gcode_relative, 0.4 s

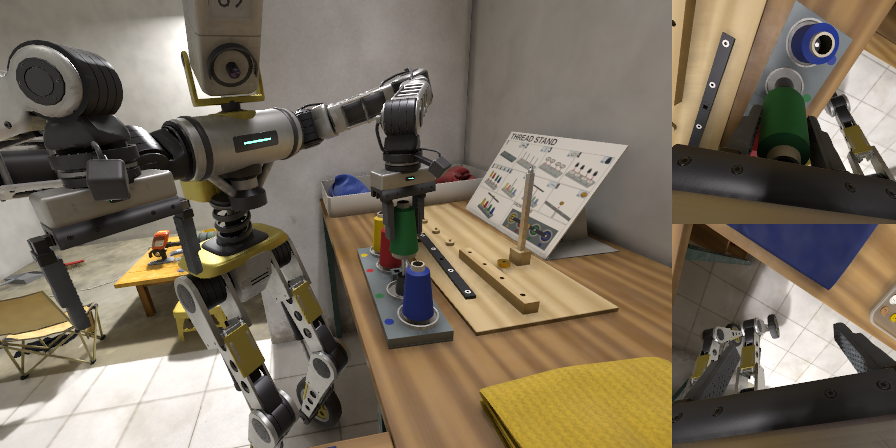R 310 -347 1037, 0 0 -100, 0 -100 0, 110. L 419 72 968, 0 0 -100, -53 -85 0, 50. Base. Camera 681 -445 1208, -60 72 -35, 79 61 -9

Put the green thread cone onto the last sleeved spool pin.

T2 G91 G1 X-0.1 Y-0.5 Z-22.1 A-0.3 B0.1 C-0.3 S39.7
